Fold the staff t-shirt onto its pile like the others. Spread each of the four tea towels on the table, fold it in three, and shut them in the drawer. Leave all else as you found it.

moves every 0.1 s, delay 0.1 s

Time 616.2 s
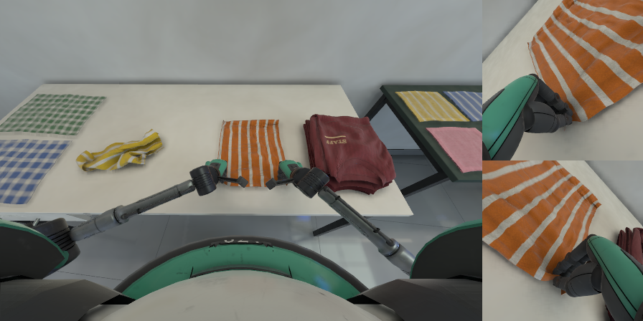C557 R538642319500600500490500599000t514538625i521550626m504549625r487547622l473549609e596588229 L480641320500600500490500401000t515460626i522452625m503452626r487453622l473451609e403585254 E500554

Lt503471486i498514493m501508495
Lt505460480i497519491m501510494
Rt506536481
Lt507465482
Lm499510494
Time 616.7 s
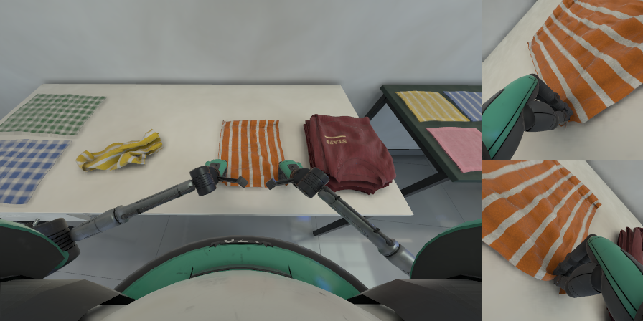C557 R538642319500600500490500599000t514539624i521550626m502548625r487547622l473549609e596588229 L480641320500600500490500401000t515454624i522450625m507453626r488453622l473451609e403585254 E500554

hold
hold
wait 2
R500499500 L500499500
R500497500 L500496501
R500492501 L500491501
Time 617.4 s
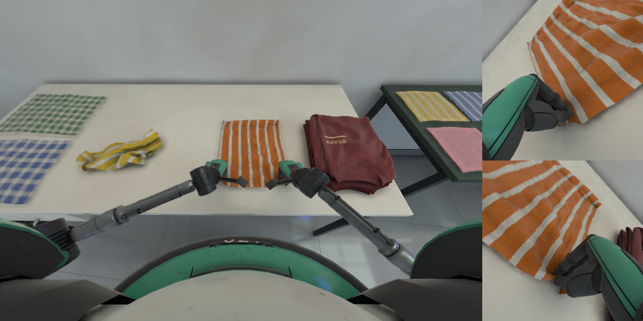C557 R538642319500600500490500599000t514539624i521550626m502548625r487547622l473549609e596588229 L480641320500600500490500401000t513452624i522451625m504453626r488453622l473451609e403585254 E500554

R500488501 L500487501
R500486501 L500486501
R500486500 L500487501
R501489500 L500490501
R501493500 L500492500t502504501i499499500m500497500r500496500l500498500
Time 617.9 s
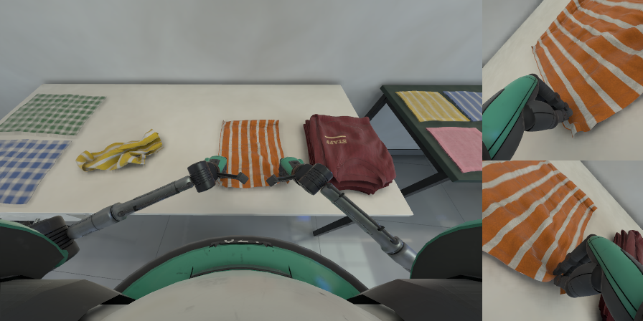C557 R538636319500600500490500600000t514539624i521550626m502548625r487547622l473549609e597588230 L480635321500600500490500401000t513452624i522451625m504453626r488453622l473451609e402584255 E500554

R500496501 Ll500496500
Li499500500
Lt502497498i499504498m500500499l500498500
Li500504498
Lt501499499i500503499
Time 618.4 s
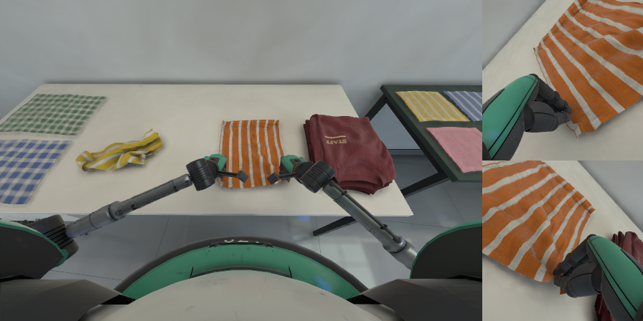C557 R538635320500600500490500599000t514539624i521550626m502548625r487547622l473549609e597588230 L480634321500600500490500401000t514455624i521448626m504450625r488449622l473447609e402584255 E500554

L501501500t501503500i500499500m500496501r500497500l499497500
L501502499t500513501i501489502m499491501r500492500l499491501
L502502498t500522501i500482501m499480502r500481501l499483500
L502503497501500500500t500520500i500483500m500485500r500485500l500486500
L502503497m500487500r500492499l501493499
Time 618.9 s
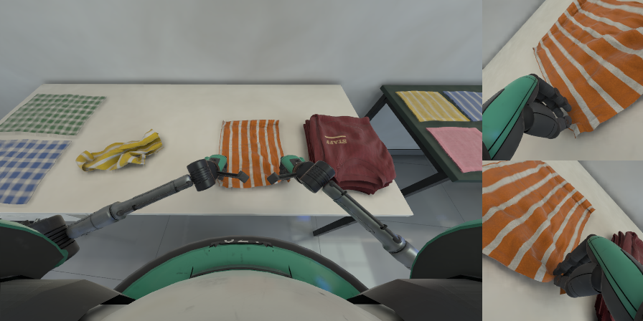C557 R538635320500600500490500599000t514539624i521550626m502548625r487547622l473549609e597588230 L481634320500600500490500401011t514466624i522439627m503441626r487440622l472438610e402584255 E500554

L502503497i499495499r500495499l501494499
L502503498t501501500m500497500
L502503498i499500499m501500499
L502503498501500500500l500499500
L503503497
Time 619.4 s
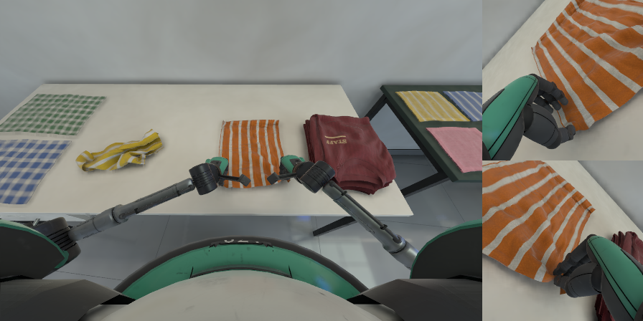C557 R538635320500600500490500599000t514539624i521550626m502548625r487547622l473549609e597588230 L482636319500600501490501401034t515478624i521428626m504429625r487429622l473426609e403585254 E500554

L503503497
L502502498
L501501499
hold
hold
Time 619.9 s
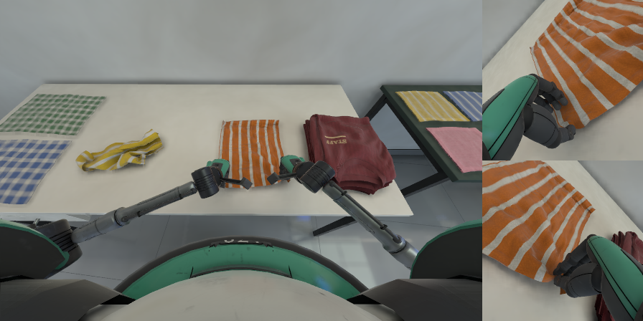C557 R538635320500600500490500599000t514539624i521550626m502548625r487547622l473549609e597588230 L483637318500600502490502401034t515478624i521429625m504429625r487429622l473426609e403586253 E500554

L500501500
L500503500e500499502
L500506500e500499501
L500507500
L500508499
L500507499
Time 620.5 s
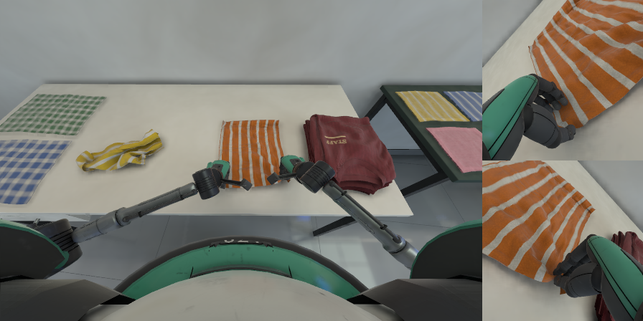C557 R538635320500600500490500599000t514539624i521550626m502548625r487547622l473549609e597588230 L483640318500600501490501401034t515478624i521429625m504429625r487429622l473426609e404586253 E500554

L500506500
L500504500
hold
hold
Lt500496500i500504500m500504500r500505500l500505500
hold
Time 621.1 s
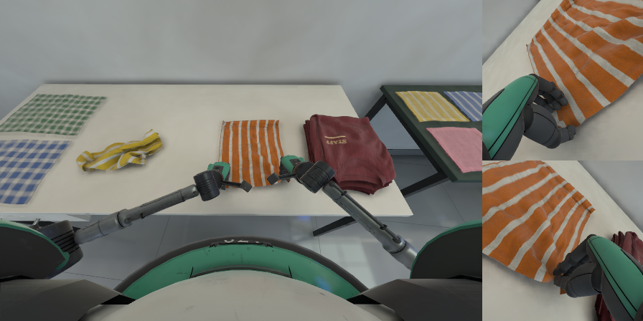C557 R538635320500600500490500599000t514539624i521550626m502548625r487547622l473549609e597588231 L483642318500600502490502401034t515478624i521429625m504429625r487429622l473426609e404586253 E500554

Li500504500m500504500r500505500l500505500
Lt501495500i500504500m500504500r500505500l500505500
Li500504500m500504500r500505500l500505500
Lt500495500i501505500m500504500r500505500l500505500
Lt500495500i501505500m500504500r500505500l500505500
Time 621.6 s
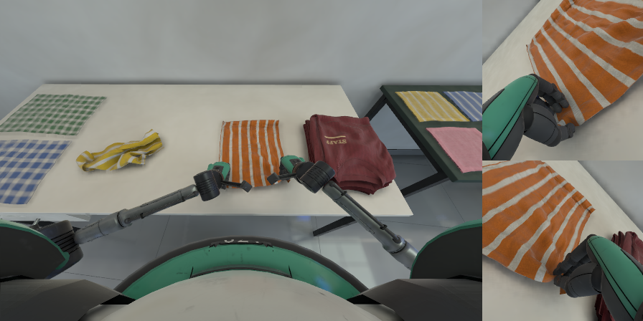C557 R538635320500600500490500599000t514539624i521550626m502548625r487547622l473549609e597588231 L483642318500600502490502401024t515474624i521435625m504436625r487437622l473435609e404586253 E500554

Lt500494500i500505500m500504500r500505500l500504500
Lt500494500i500505500m500504500r500505500l500505500
R500500500 Lt500493500i500505500m500504501r500505500l500505500
Lt500493500i500506500m500504501r500505500l500505500
Lt500492499i500506500m500505500r500505500l500505500
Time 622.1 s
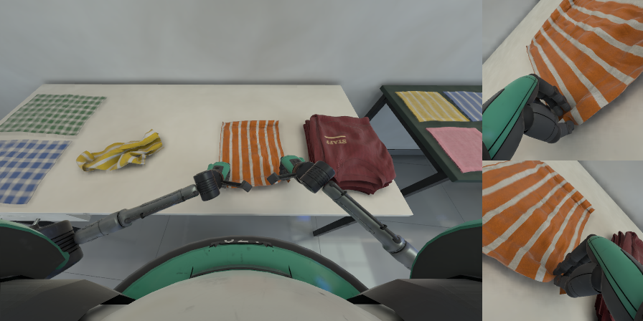C557 R538635320500600500490500599000t514539624i521550626m502548625r487547622l473549609e597588231 L483641318500600501490501401014t515470625i521441626m504441625r487444622l473442609e404586253 E500554

Lt500491499i500506499m500506499r500505500l500505500
Lt500492499i500507499m500506499r500505500l500505500
Lt501492499m500505500r500504500l500505500
Lt501496499i500506499m500506500
L499503500t501495499i499504499m500504499
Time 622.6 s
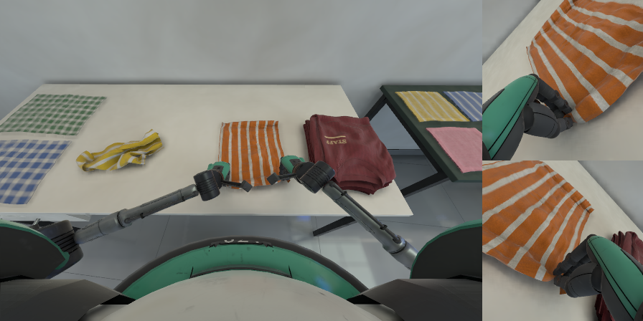C557 R538635320500600500490500599000t514539624i521550626m502548625r487547622l473549609e597588231 L483641318500600502490502401002t514465626i522448626m504448626r487452622l472450609e404586253 E500554

Lt502481494i498509496m500504497
Lt503468487i498515493m501507495
Lt505459480i498520490m501510494
Lt506461480
hold
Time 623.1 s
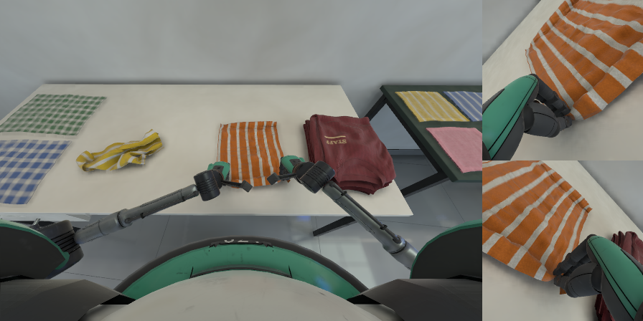C557 R538635320500600500490500599000t514539624i521550626m502548625r487547622l473549609e597588231 L483641318500600502490502401000t514463625i518448626m504449626r487453622l472451609e404586253 E500554

hold
Li498522490
hold
R500499500 L499500500500499500500
R500498501 L499496500m501511495
R500495502501500500500 L499488502501499500500
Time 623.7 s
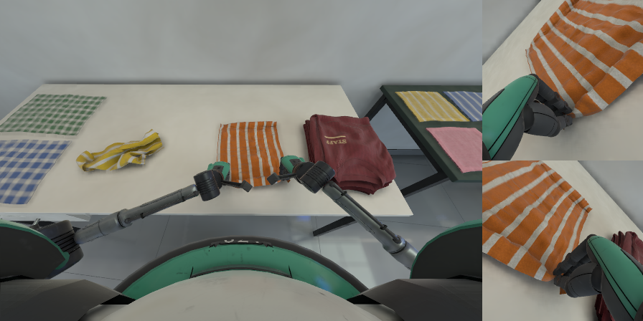C557 R538635319500600500490500599000t514539624i521550626m502548625r487547622l473549609e597588231 L483641318501600502491502400000t515462625i521449626m503449625r487453622l472451609e404586253 E500554

R500492504502499500500 L499480504501498500500
R500489507503499500500 L500474507502497500500t504462481i497523489m502509495
R499487510503499501500 L500473510502497500500
R499484515502499501500 L500474514501498500500e503496514
R499481519500499500500 L499476517498499500500
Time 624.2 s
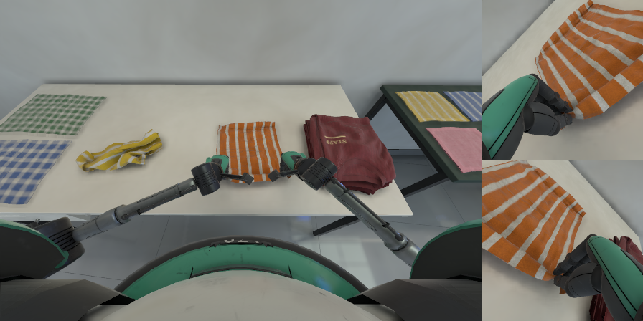C557 R538630323499600504489496599000t514539624i521550626m502548625r487547622l473549609e597588233 L483630322500600504494504400000t516460625i522448626m503452624r487453622l472451609e404585256 E500554

R499480524498500499500 L499479521497499501500t504463480m502508496
R499481527496500499500e493501533 L499483524497500501500
R499486530495500500500 L499489526496500500500
R499491531494500500500 L498494527494500500500
R498496532493500499500 L498497527492500500500
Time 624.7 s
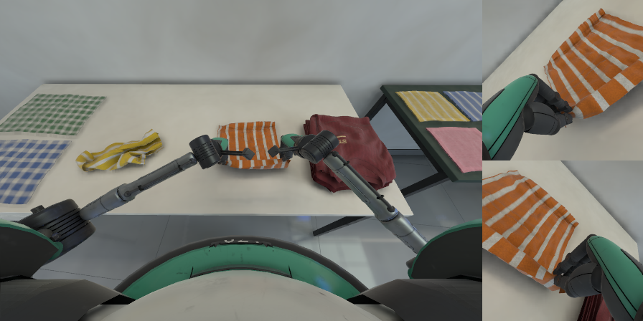C557 R538622334500600499488501599000t514539624i521550626m502548625r487547622l473549609e594588246 L482622331500600500495500400000t516460625i523448626m503454624r487453622l472451609e407583264 E500554

R498497533492500499500 L499498528491500501500
R498499534491500499500 L499500529491500501500
R499501533490500499500 L499502528490500500500
R499507532490500498500 L498506527490500500500
R499512531490500498500 L499511526490500500500
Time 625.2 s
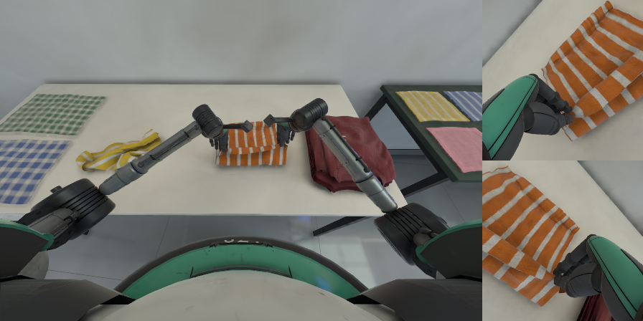C557 R537621352502598482488518598000t514540624i521550626m502548625r487547622l473549609e582585268 L481622346499598481495481402000t516460625i523448626m503454624r487453622l472451609e417580276 E500554

R499517529490501499500 L499516524490500501500
R500519526491501499500 L499518522490499501500
R500521521492500499500 L499519518492499500500
R500520517493500499500 L500518513493500500500
R501516511495500499500 L499515508495500500500
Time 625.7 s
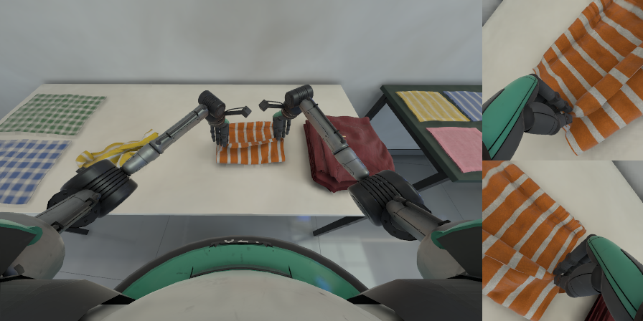C557 R536631364504594465488535593000t514540624i521551626m502548625r487547622l473549609e570579282 L481631357499594465496465407000t516459625i523447626m503455624r487453622l472451609e428577284 E500554

R500511506 L500510505
R500506502499500499500 L499505503
L500501501500500500500
hold
hold
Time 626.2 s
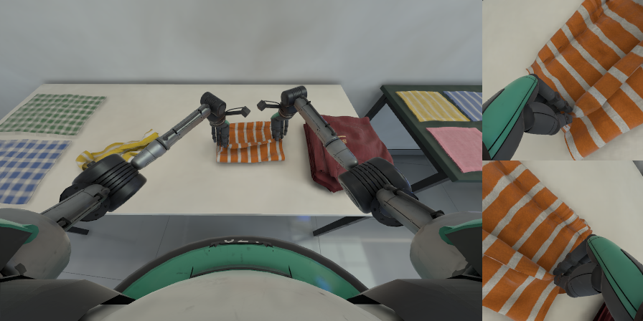C557 R536635367505592461489539591000t514540624i521551626m502548625r487547622l473549609e568577285 L481634359498592461495461408000t516459625i523447626m503455624r487453622l472451609e431576286 E500554

hold
hold
R501504501505500501500 L500504502504500500500
R501508502509500501500 L499508504508500500500
R501511501510500501500 L499510505511500500500
R500510501510500501500 L498509505510500500500
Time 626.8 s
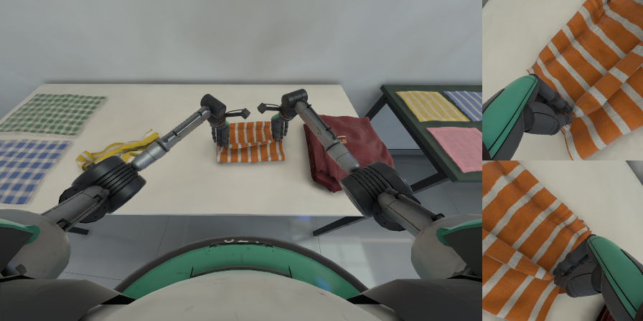C557 R536637367504595468488532594000t514540624i521551626m502548625r487547622l473549609e570581281 L481636360498595467495467406000t516459625i523447626m503455624r487453622l472451609e429578283 E500554

L499506503507500500500e493502496
R500502501503500501500
hold
R500500500
Rt505534482i498478489 Lt504464481i496523489l500499500
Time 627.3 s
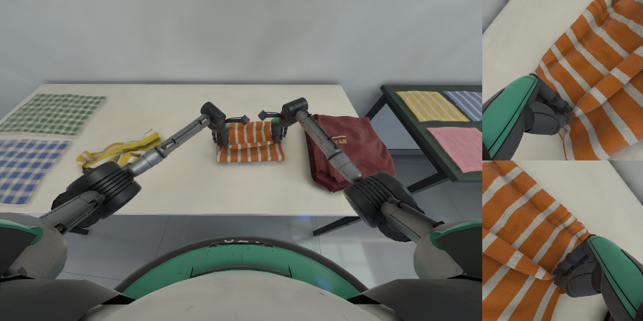C557 R536639368503597476488524596000t514540624i521550626m502548625r487547622l473549609e571582278 L480638361498597475495475403000t516459625i523447626m503455624r487453622l472451609e427579282 E500554

Rt504522489i499489495m502499497r500507501l498506501 Lt502476488i497513494m501498499r499493501l498493501
Rt501498498i500508500m500514500r499516501l498519501 Lt500502498i499494499m500483502r499484501l498485502
Rt501480501i500520500m500520501r499524501l498524501 Lt499521500i499482499m500477502r500473502l500475500
Rt501476501i499520500m501523501r500517500l501519499 Lt499525501i500482500m501475502r500483499
Ri500518499m501514500r501508499 Li500483499m501483500r501492498
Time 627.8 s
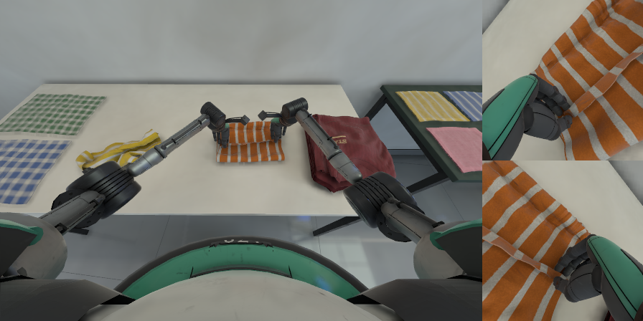C557 R536639368503597476488524596018t515531624i521563626m503564625r486566623l470569611e571582278 L480638362498597475495475403017t515469624i521436626m503436625r487432624l471432610e427579282 E500554

Rt500493500i500508499m501507500r501506499l502505499 Lt500507500i500493499m501493500r501496498l501495499
Ri500502500 Li500498499r501496500
hold
hold
hold
hold
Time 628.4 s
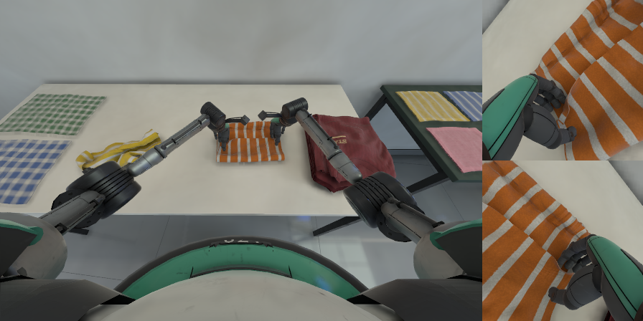C557 R536639368503597476488524596041t515519624i521574626m504574625r487575622l473576609e571582278 L480638362498597475495475403041t515481625i521425625m504425625r488426622l473423609e427579282 E500554

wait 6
R500499503t500503500i500498500m500499500r500497500l500498500 L500500503t500498500r500503500l500503500
R500499507502501500500t500511498i500494499m500497499 L499499506502500499500t501491499i500503500m500502500r500505500l500505500
R500497513504501500500t500503500i500498500m500499500l500498500 L499498513504500499500t500497500i500501500r500502500l500502500
R500496517506501501500t500509498i500494499m500497499 L499497518506500500500t500495499i500502500r500503500l500503500
R499493521507501501500t500497501i500501500m500499500 L500495523507500500500t501487497i500507499m500505499r500503500l500503500
R500492522508501501500 L499493524508500500500t500499500i500501500m500501500r500501500l500501500
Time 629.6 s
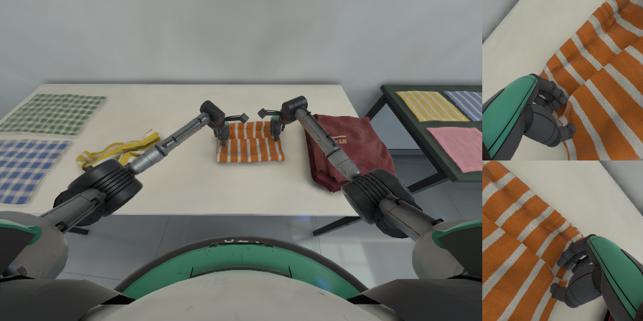C557 R536638374502598481489519598028t515527623i521569625m504572625r487572622l472574609e569581281 L480638368499598481495481402032t515475624i521427625m504427625r488430622l473428609e429577284 E500554

R500488522509501501500 L498489525509500499500t499505501i500500501r500497500l500498500
R500487520509501501500 L498486525510500499500t499509502i500498501
R499487519509500501500 L498486525510500500500r500498500
R499490520509500501500 L498489525509499500500
R500494520507501500500 L498495523506497500500
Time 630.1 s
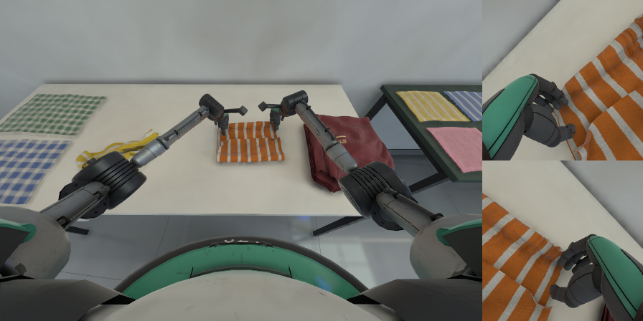C557 R536633384500600495490505599033t515523624i521571625m504571625r487572622l472574609e568579283 L479633380500600495495495400033t515477625i521429626m504428625r488428622l473427609e431575287 E500554

R500498520504502500500 L498498521504496500500
R500499516 L499499516502497500500
R499500511501501500500 L499500510501498500500
hold
R500499501501500500500 L500500501
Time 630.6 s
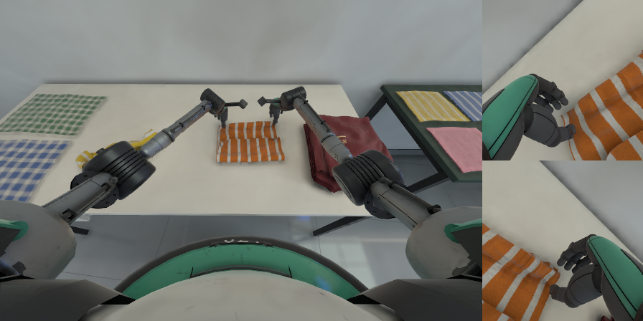C557 R535632394500600501492499600033t515523624i521571625m504571625r487572622l472574609e563574288 L478631390500600501500501400033t515477625i521429626m504428625r488428622l473427609e437571290 E500554

L500499500
hold
hold
R499502500 L499502500
R499504501 L499504500
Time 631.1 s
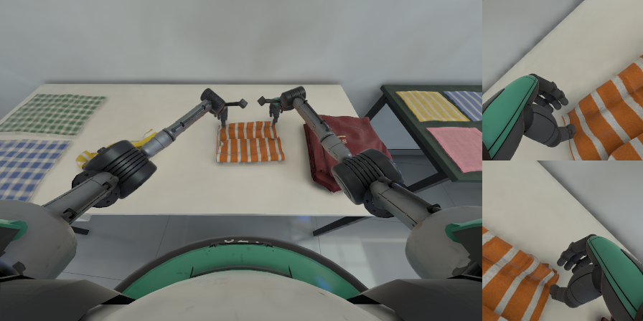C557 R536632394500600502492498600033t515523624i521571625m504571625r487572622l472574609e563574288 L478631390500600502500502400033t515477625i521429626m504428625r488428622l473427609e437571291 E500554

R499508501 L498508500
R499511502 L498511500
R499513502 L497513500
R498511502 L497512501
R498509502 L497509501
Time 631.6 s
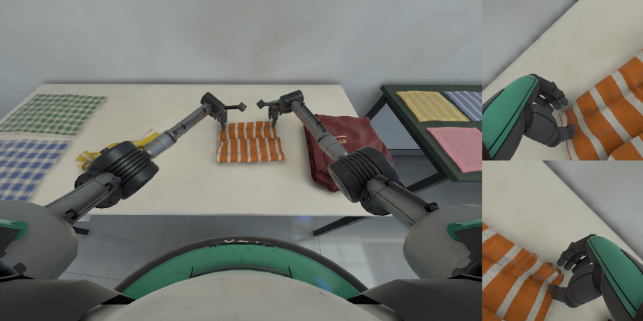C557 R535637394500600502492498600033t515523624i521571625m504571625r487572622l472574609e560573290 L477636390500600501500501400033t515477625i521429626m504428625r488428622l473427609e439572290 E500554

R499506502 L498506500
L499503500
hold
hold
hold
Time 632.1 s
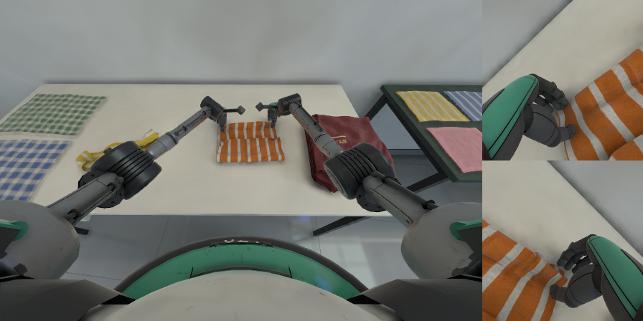C557 R534639395500600502492498600033t515523624i521571625m504571625r487572622l472574609e559572290 L477639390500600501500501400033t515477625i521429626m504428625r488428622l473427609e440572290 E500554

R500504500 L500503500
R500507500 L500506500
R500508500 L500508499
R500507500 L500507499
R500505500
L499503500
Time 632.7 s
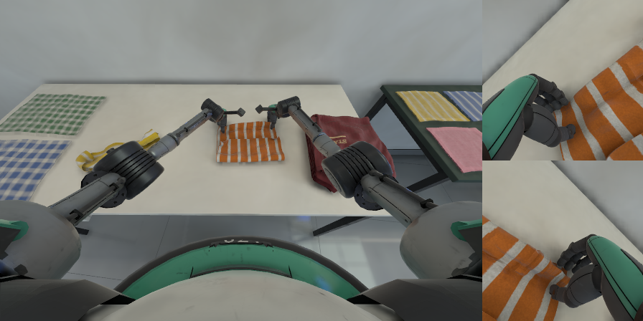C557 R534643395500600502492498600033t515523624i521571625m504571625r487572622l472574609e557572291 L477641390500600502500502400033t515477625i521429626m504428625r488428622l473427609e441572290 E500554

hold
Rt500499500 Lt500501500
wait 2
Lm499500500
R501502501
hold
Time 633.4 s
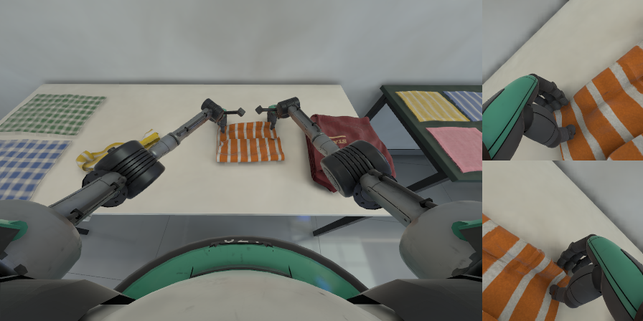C557 R534643395500600502492498600034t515523624i521571625m504571625r487572622l472574609e557571291 L477641391500600501500501400034t515478624i521429626m504429625r488428622l473427609e442572291 E500554

hold
Rt499500500 Lt501501500
hold
R500502500
R500503500
Rt499500500 Lm501500500
hold
Rt499501500
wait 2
Rt500505500i500496500m500496500r500495500l500496500 Lt500496500i500506500m500505500r500506500l500505500
hold
Rt500505500i500496500m500496500r500495500l500496500 Li500506500m500505500r500506500l500505500
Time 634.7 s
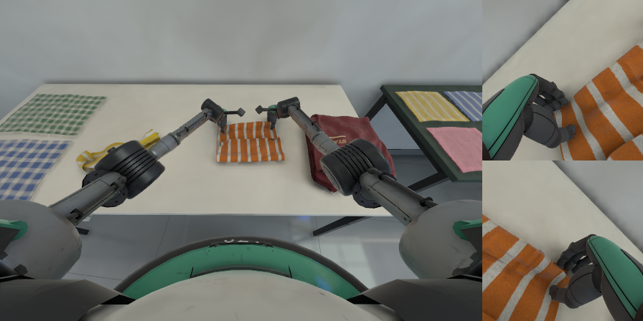C557 R534643396500600502492498600031t515523625i521569625m504569625r487569622l472572610e556571292 L477641391500600502500502400030t515477624i521432626m504431625r488431622l473429609e442572291 E500554

Rt500505500i500496500m500496500r500495500l500495500 Lt500496500i500506500m500505500r500506500l500505500
Rt500505500i500496500m500496500r500495500l500495500 Lt500496500i500506500m500505500r500506500l500505500
Rt500505500i500495500m500496500r500494500l500494500 Lt500496500i500506500m500505500r500506500l500505500
Rt500505500i500495500m500496500r500494500l500494500 Lt500495500i500507500m499505500r500506500l500505500
Rt500505500i500495500m500496500r500494500l500494500 Lt500495500i500507500m499505500r500506500l500505500
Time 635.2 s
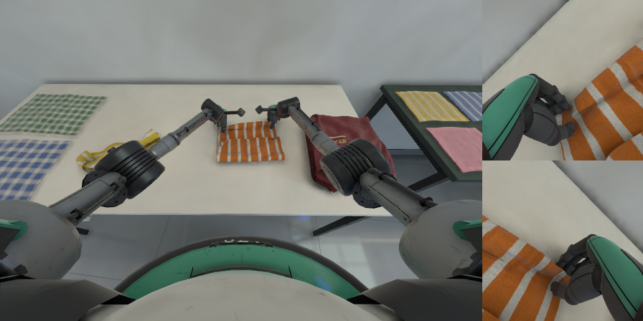C557 R534643396500600502492498600020t515528625i521563625m504564625r487562622l472565610e556571292 L477641391500600502500502400020t515474624i521440626m505438625r488439622l473436609e442572291 E500554

Rt500506500i500495500m500496500r500494500l500494500 Lt500494500i500507499m500505500r500506500l500505500
Rt500506499i500495500m500496500r500494500l500494500 Lt500494500i500507499m500505500r500506499l500505500
Rt500506499i500495500m500495500r500494500l500494500 Lt500494500i500507499m500505500r500506499l500505500
Rt500506500i500495500m500495500r500494500l501494500 Lt500493500m500505500r500506500l500505500
Ri500494500m500495500r500494500l501494500 Lt500492500i500504499m500506500r500505500l500505500
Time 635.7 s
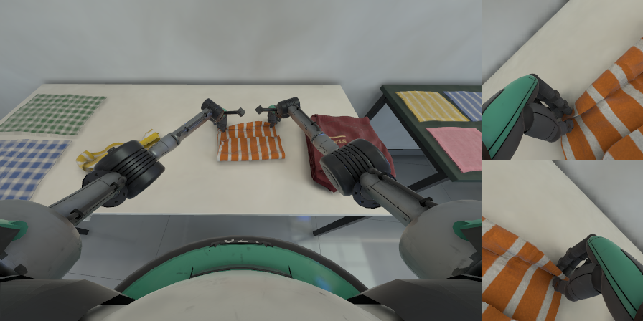C557 R534643396500600502492498600007t515535624i521556626m504557625r487552622l472556610e556571292 L477641391500600502500502400006t515469625i521449626m504445626r488448621l472444609e442572291 E500554

Rt500506500i500494499m500495500l500495499 L499503499500499500500t500491499m500507499l500505500
Rt500508499i500492498m500495500 Lt500494499i499500500m500502499l500504500
Rt500504499i500496499m500494500 L499504500t502481494i498509497m501506497
Rm500493499 Lt503468487i498516493m501510495
Rt501519494i499490497m501494497 Lt505460480i498521490m501512494
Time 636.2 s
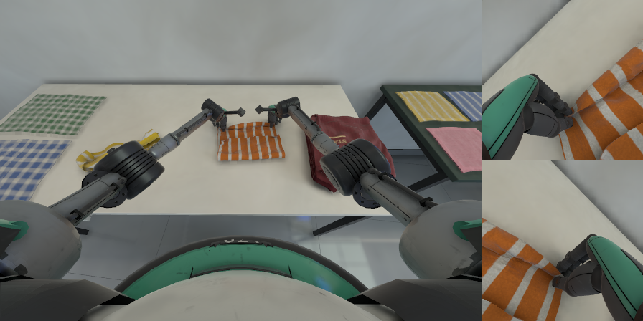C557 R534643396500600502492498600002t515536626i522552626m504553627r487547622l472549609e556571292 L477641391500600502500502400000t515465626i521451625m504448626r488453622l472451609e441572291 E500554

Rt503533487i498483493m501492495
Rt505542479i497478490m501490493
hold
hold
hold
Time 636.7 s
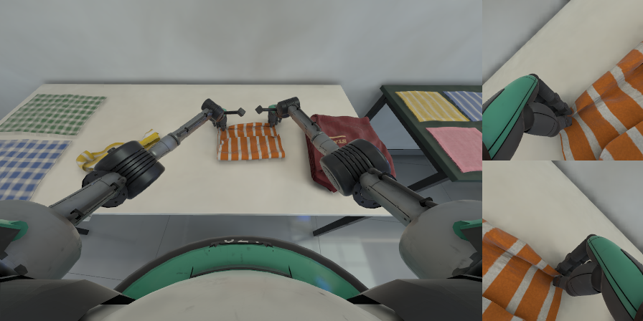C557 R534643396500600502492498600000t515538626i521551626m503552626r487547622l472549609e556571292 L477641391500600502500502400000t514463625i521451625m502450625r488453621l472451609e441572291 E500554

hold
R500501499 L499501499500500500500
R500497499500500500500 L499497499500501500500
R500490498 L500491498501502500500
R501482497501499500500 L500484497501502500500
R501477494502499500500 L500479494501502500500e481501497
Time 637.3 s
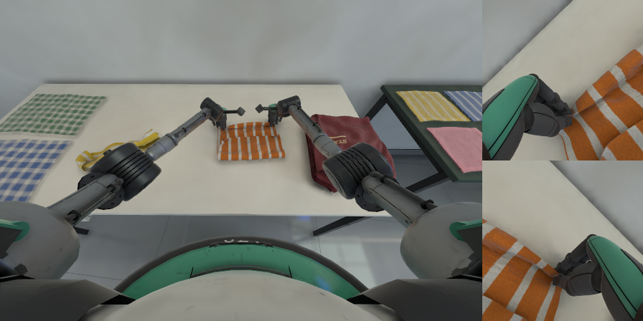C557 R535639395500600503491497600000t515538625i522551626m503552626r487547622l472549609e560573289 L477638389500600503498503400000t514463625i521451625m502451625r488454621l472451609e438573289 E500554

R500476491502499500500 L500477492502502500500e479501496
R500478489503499501500 L501479489503502500500
R500479487504499501500e521510485 L501481487504502499500
R501482482505499501500 L500483484505501500500
R500483478506500501500 L501484481506500500500
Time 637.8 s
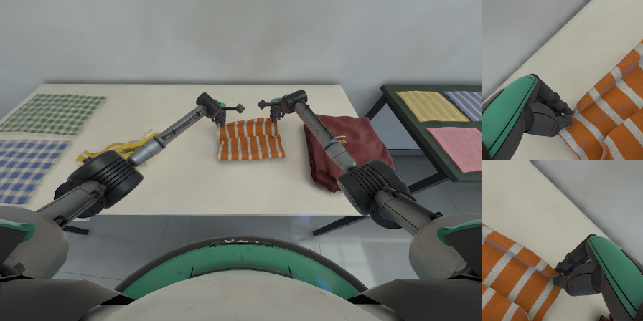C557 R535628389499600509490491599000t515538625i522551626m503552626r487547622l472549609e570580282 L477628384500600509495509401000t514463625i521451625m502451625r488454621l472451609e427575285 E500554

R501489475507500501500 L501489477507500500500
R501493474508500501500 L501493476508500499500
R501497473508500501500 L501497475509500499500
R500499473509500501500 L501499474509500499500
R500501473509499501500 L501501474509500500500
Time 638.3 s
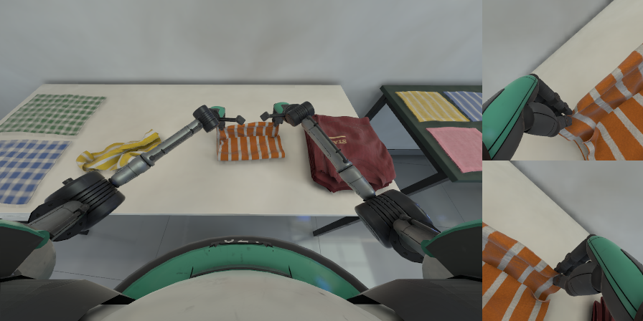C557 R536624378498598522491478597000t515538625i522551626m503552626r487547622l472549609e577587270 L478624374501598522496522403000t514462625i521451625m502451625r488454621l472451609e419580277 E500554

R501503473509499501500 L501502475509500500500
R501507474509500501500 L501506476509500499500
R501512475509500501500 L501511477509500499500
R501516478509500501500 L501515479509500500500
R500518481508500501500 L502517482508501500500e496508481
